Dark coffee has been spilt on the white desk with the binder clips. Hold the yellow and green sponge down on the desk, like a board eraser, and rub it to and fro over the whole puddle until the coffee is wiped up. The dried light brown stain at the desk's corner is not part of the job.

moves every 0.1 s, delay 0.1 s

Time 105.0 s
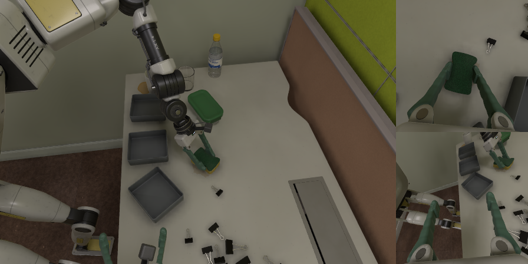C553 R460663295474558578596523515124e428623182 L505713369544585472446500416049e454591441

L485501472e510505484
L493501485e503508497
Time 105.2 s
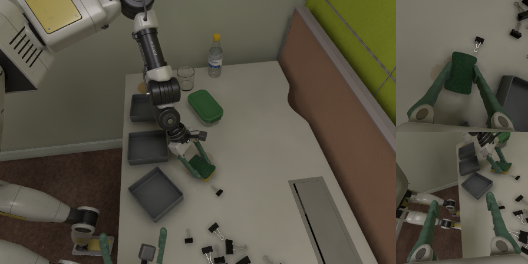C553 R460664295474557578596523515124e428623182 L502713363544585472446500416049e456592438

L502501500e496509508
L511501516e491506515
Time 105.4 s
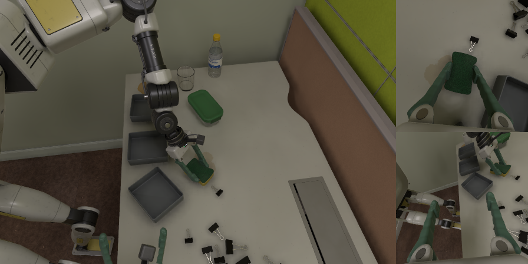C553 R460664295474557578596523515124e428623182 L502713363544585472446500416049e456594439

L519501530
L524501538
